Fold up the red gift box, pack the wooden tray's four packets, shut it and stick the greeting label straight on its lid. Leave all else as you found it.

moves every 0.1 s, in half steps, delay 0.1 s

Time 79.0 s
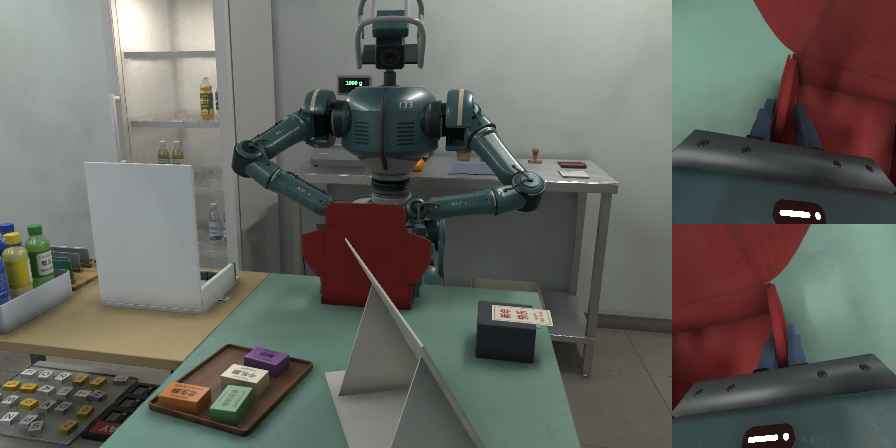C515 R495633586485576436402497520011e441558645 L547634580490585448402500518027e626577620

L512508498
L513508500502500496490
L510510499502500496492
L510510499502500496494e503494497
L510510499502500496494
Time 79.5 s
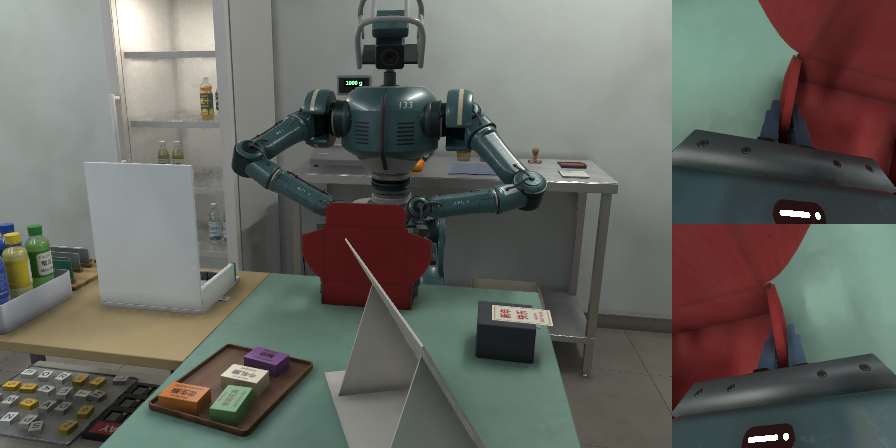C515 R495633586485576436402498520010e441558645 L548634580490586450402499518012e627577620

L507510499502500499495
L507510499502500499495
L507510499502500499495
hold
hold
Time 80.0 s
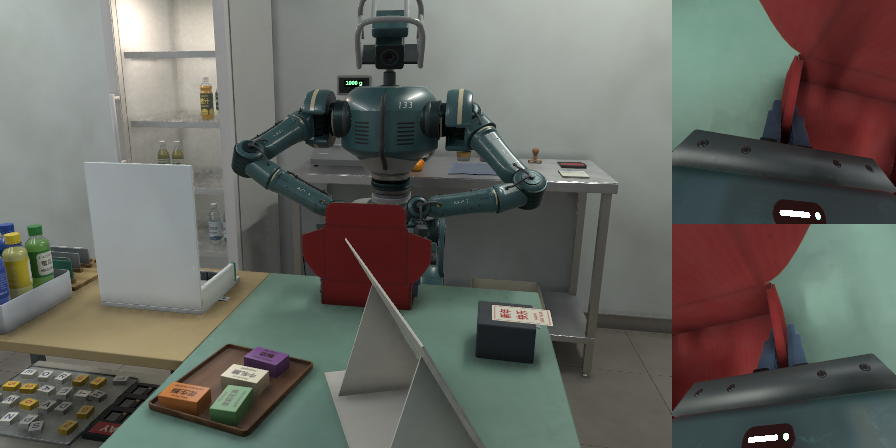C515 R495633586485576436402498520010e441558645 L549634579491586450402500518009e627576619

L505506493492500499507
L502504487479500500500
L503504482470500499500
L502506480472502498500
L503514482480500498507
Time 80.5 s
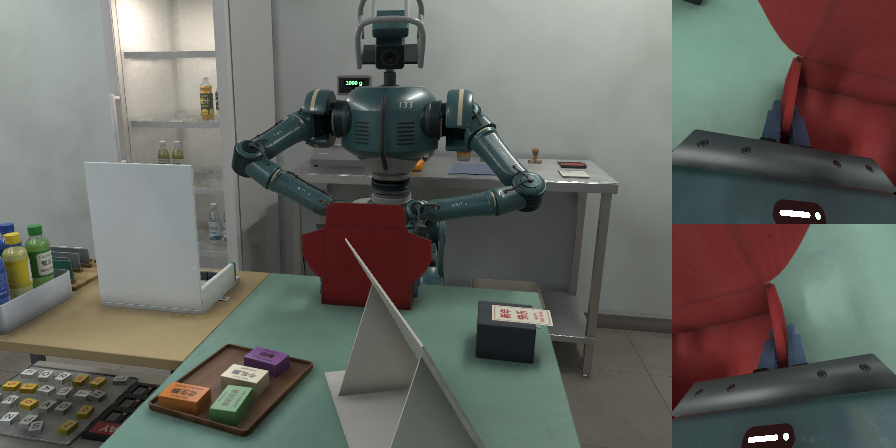C515 R495633586485576436402498520010e441558645 L548633578490578438402503518010e627578621

L504522486
L504526489
L504530489
hold
hold
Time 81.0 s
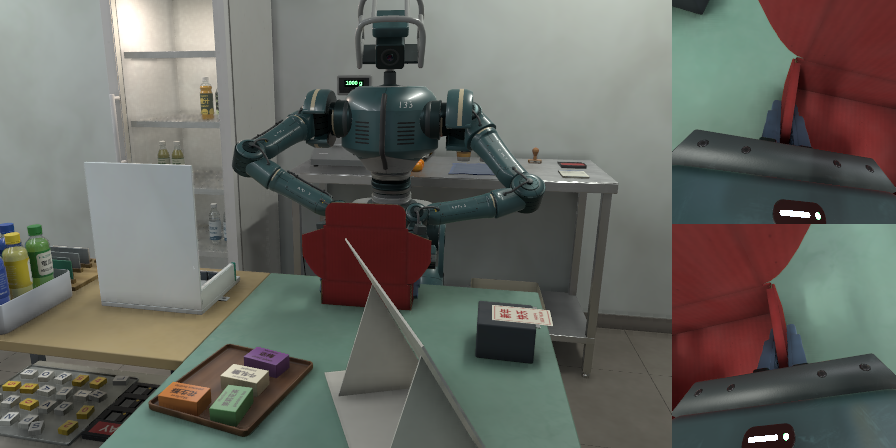C515 R495633586485576436402498520010e441558645 L548634577490575434402503519010e627579622

L504528489
hold
hold
hold
R492518499498502504500 L502518490
R496510498 L503508492
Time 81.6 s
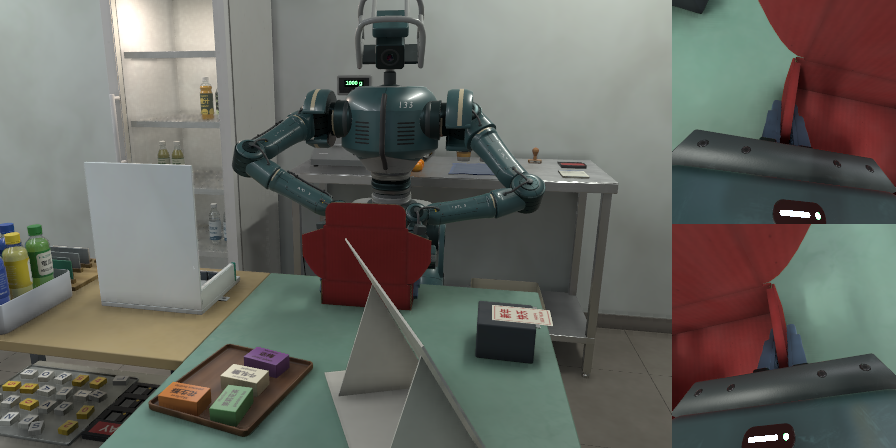C515 R495633586485576436402498520010e441558645 L548634577490575435402503519010e627579622

R506496495500502503500 L512492490497500500500e512488498
R522482489498502501500 L527478485497502500500e524476498
R544482481 L549478477e544468505
R563492475500504503500 L565490468500504500500
R572498470501506502500e575508462 L575498462500506500500
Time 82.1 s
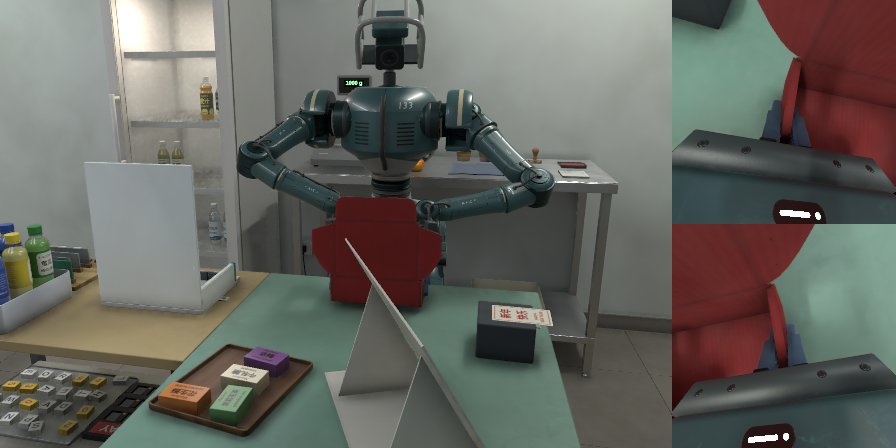C515 R503630583485575436402498521010e445558642 L556631573489574434402503520009e633575622

R575500470501506502500 L575498462499504498500
R573500472500506503500 L575498462499504498500
R574502473 L574500463499504498500
R573502472501504502500e584508481 L575502462499504498500
R573504472501506502500e588506486 L575502462500504497500
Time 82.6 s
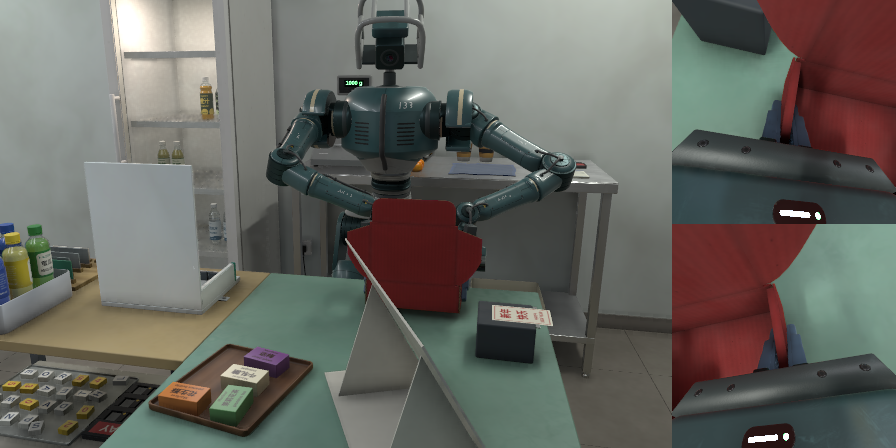C515 R524630575482576437403498526010e466562634 L577630563485575435403503525009e648566629

R576502472501506502500e591508493 L575502462499504498500
R572504473e591510499 L574504463499504498500
R561508476501504502500 L563508470
R547514481 L549514477499502498500
R525516489 L528516487
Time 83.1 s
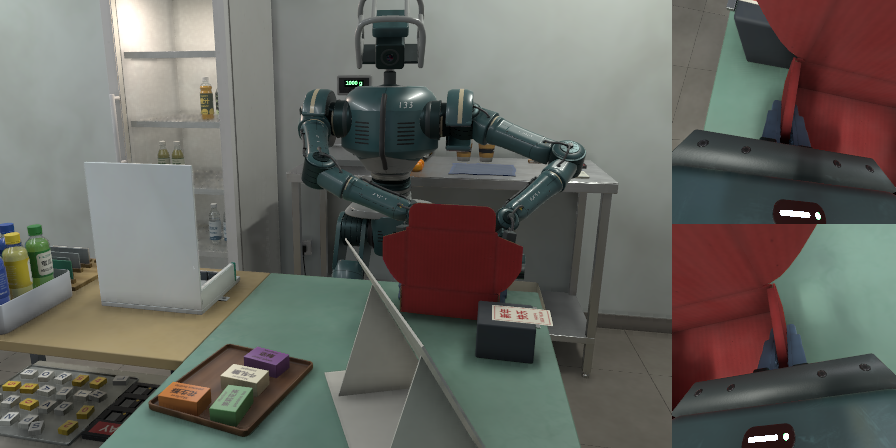C515 R543632567479576438405498530010e490564633 L595632554483575436404503529009e655559634

R506514498 L509514495
hold
R496508501498502501500 L500506500
hold
hold
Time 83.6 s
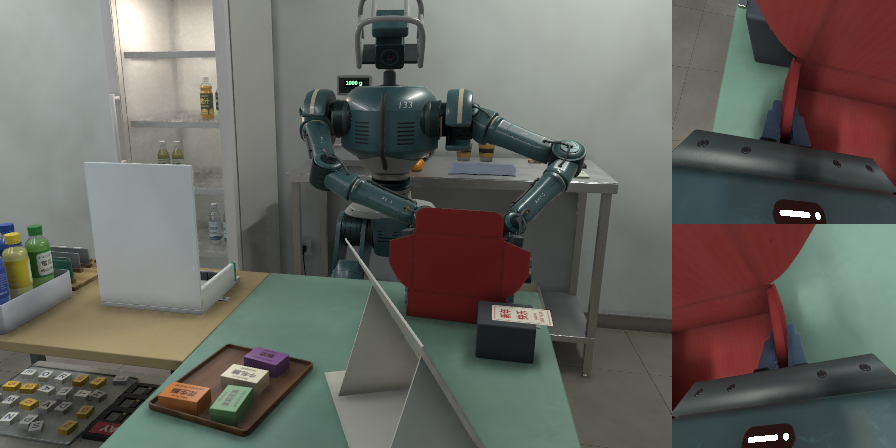C515 R545633567479576439405499530010e495566634 L598633553482575436404503530009e656558634

R500500500500500500500 L500500500500500500500
hold
hold
hold
L500500500500500500508
hold
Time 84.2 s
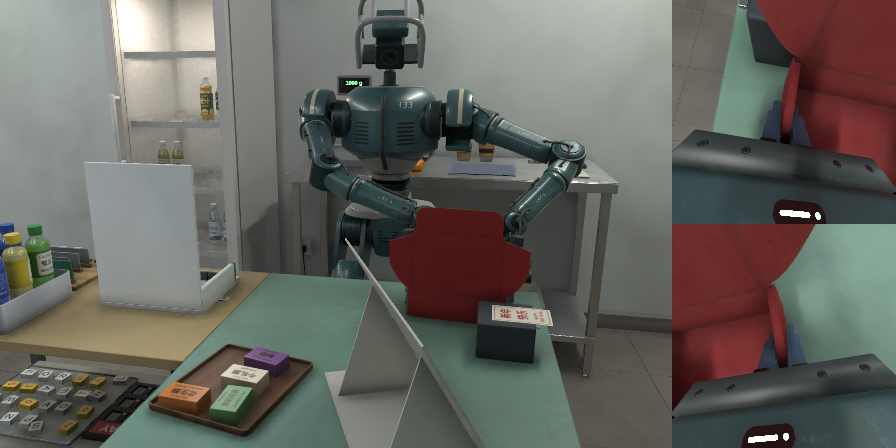C515 R545633567480576438405499530010e495566634 L598633553482575436404502529009e656558634

R500502500501500502510 L500502500499500498510
R500502500500500500506 L500502500499500498506
R500500500500500500500
hold
R500500500498500501507 L499500498500500500507
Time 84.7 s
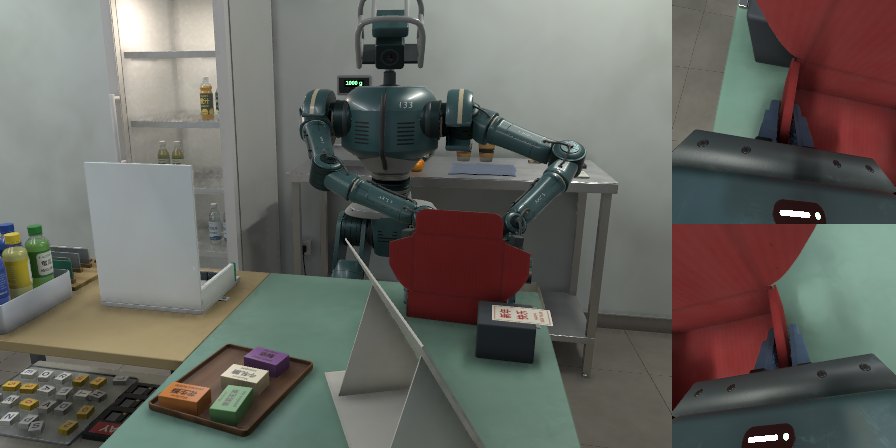C515 R545633567479576439405499530016e495566634 L598633553482575436404503529015e656559634

R499494496498500504500 L498494494499502498500
R496486493500500506510 L494486490497502497509
R499454498504502502500 L496456495503500497500
R502420512510502494513 L499420508513500500500
R483408530515500490500e439450478 L493404535521500497500
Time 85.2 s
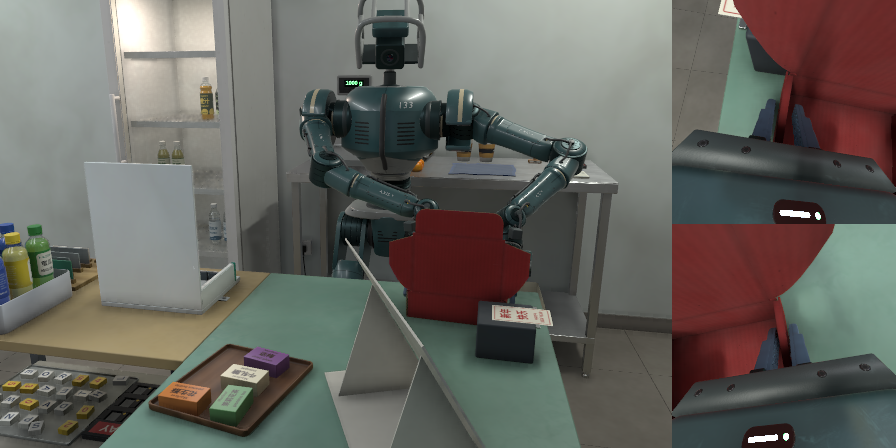C515 R545626566478577440405497531018e495564633 L597626552483576438405503530025e656557633

R452414546518502490511e408450484 L478406561527498498500
R417428557518502493500e384464497 L461416583529496497500
R390444565516504494505e369474512 L445426605530496492500
R378452570516504494500e363474528 L437432614529494491500
R375452572516504494505e369474541 L434432617530494492500
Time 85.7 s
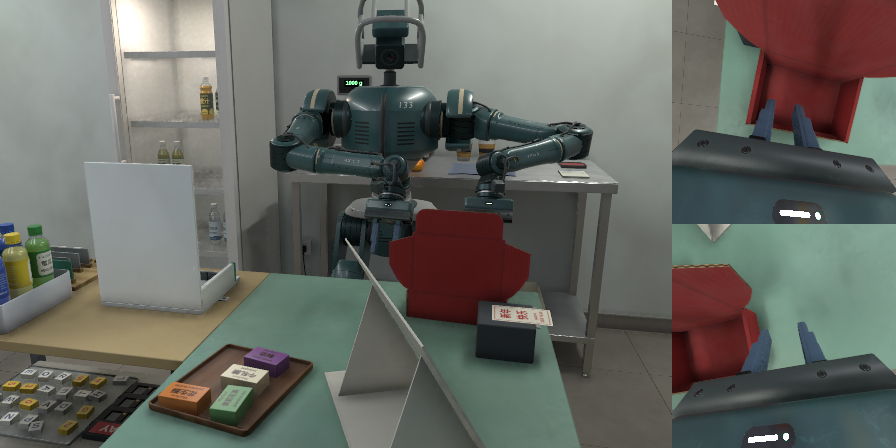C515 R526605581484587452405500532038e469553631 L587602573487590459404500528025e659546634

R377452571515504495500e377474553 L437434617532494491500
R377454571516504497505e378474567 L437434614532494491500
R375452572517504496500e384472580 L446444596526496494500
R375452572517504496505e392468592 L460458573519496494500
R378452573516504497500 L478476542512496495500
